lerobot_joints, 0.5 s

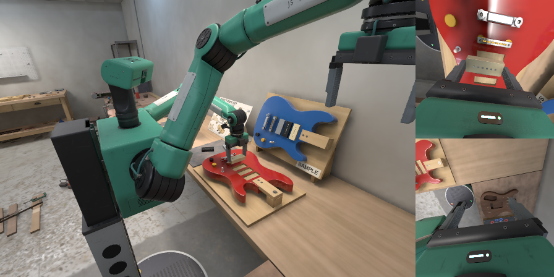R joints 146 -7 93 78 -145 -103 -77, 387 -569 542, 0 0 -100, 0 -100 0, 110. L joints 108 16 -106 101 -75 76 -10, 523 -13 138, 0 0 -100, 100 -2 0, 85. Torso joints 626. Base. Camera -19 -737 655, 42 81 -41, 87 -49 -6
{"right_j1.pos": 146.4, "right_j2.pos": -6.7, "right_j3.pos": 92.8, "right_j4.pos": 78.5, "right_j5.pos": -144.9, "right_j6.pos": -103.5, "right_j7.pos": -77.4, "right_grip.pos": 100, "left_j1.pos": 107.8, "left_j2.pos": 15.8, "left_j3.pos": -106.3, "left_j4.pos": 101.1, "left_j5.pos": -75.1, "left_j6.pos": 76.2, "left_j7.pos": -10.2, "left_grip.pos": 77, "t1.pos": 626.3, "forward.pos": 0.0, "left.pos": 0.0, "turn_left.pos": 0.0}

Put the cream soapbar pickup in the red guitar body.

{"right_j1.pos": 146.4, "right_j2.pos": -6.8, "right_j3.pos": 92.8, "right_j4.pos": 78.5, "right_j5.pos": -144.9, "right_j6.pos": -103.5, "right_j7.pos": -77.3, "right_grip.pos": 100, "left_j1.pos": 105.0, "left_j2.pos": 2.8, "left_j3.pos": -104.6, "left_j4.pos": 87.0, "left_j5.pos": -74.3, "left_j6.pos": 77.4, "left_j7.pos": -9.4, "left_grip.pos": 69, "t1.pos": 626.2, "forward.pos": 0.1, "left.pos": -0.1, "turn_left.pos": 0.0}
